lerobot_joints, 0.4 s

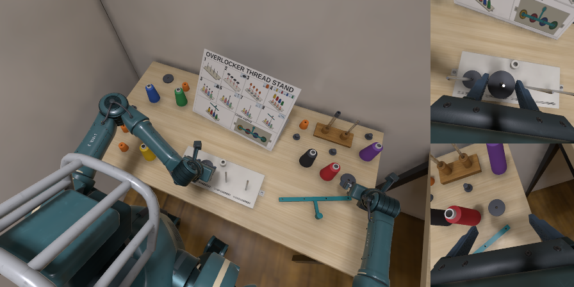R joints 69 72 -75 74 -95 54 1, 559 -534 96, 49 0 -87, 0 -100 0, 110. L joints 91 15 -102 122 -123 90 111, 388 5 112, 50 1 -87, 1 -100 -1, 57. Torso joints 374. Base. Camera 140 -215 963, 37 24 -90, 47 -88 -5
{"right_j1.pos": 69.4, "right_j2.pos": 72.1, "right_j3.pos": -75.4, "right_j4.pos": 73.6, "right_j5.pos": -95.3, "right_j6.pos": 53.9, "right_j7.pos": 1.2, "right_grip.pos": 100, "left_j1.pos": 91.2, "left_j2.pos": 14.8, "left_j3.pos": -102.3, "left_j4.pos": 122.0, "left_j5.pos": -123.5, "left_j6.pos": 89.7, "left_j7.pos": 110.9, "left_grip.pos": 52, "t1.pos": 373.6, "forward.pos": 0.0, "left.pos": 0.0, "turn_left.pos": 0.0}

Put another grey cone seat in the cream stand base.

{"right_j1.pos": 69.4, "right_j2.pos": 72.2, "right_j3.pos": -75.5, "right_j4.pos": 73.6, "right_j5.pos": -95.3, "right_j6.pos": 53.8, "right_j7.pos": 1.2, "right_grip.pos": 100, "left_j1.pos": 84.0, "left_j2.pos": 13.0, "left_j3.pos": -111.1, "left_j4.pos": 117.7, "left_j5.pos": -134.7, "left_j6.pos": 84.7, "left_j7.pos": 114.3, "left_grip.pos": 43, "t1.pos": 373.8, "forward.pos": 0.0, "left.pos": 0.0, "turn_left.pos": 0.0}
